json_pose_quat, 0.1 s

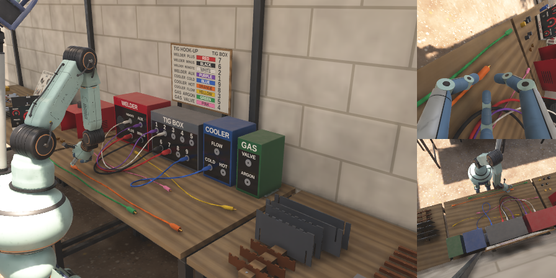R 269 285 62, 0 75 -66, 87 33 37, 32, tips 0 -24 147, 21 12 146, -21 12 147. Base. Camera -529 -1393 782, 68 66 -33, 70 -71 1
{"arm": {"position": [0.269, 0.285, 0.062], "rotation": [0.207, -0.459, -0.788, -0.355], "gripper": 0.032, "thumb": [0.000, -0.024, 0.147], "index": [0.021, 0.012, 0.146], "middle": [-0.021, 0.012, 0.147]}, "base": [0.000, 0.000, 0.000]}

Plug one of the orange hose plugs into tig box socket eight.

{"arm": {"position": [0.270, 0.306, 0.042], "rotation": [0.205, -0.462, -0.786, -0.356], "gripper": 0.033, "index": [0.021, 0.013, 0.146], "middle": [-0.021, 0.013, 0.147]}}
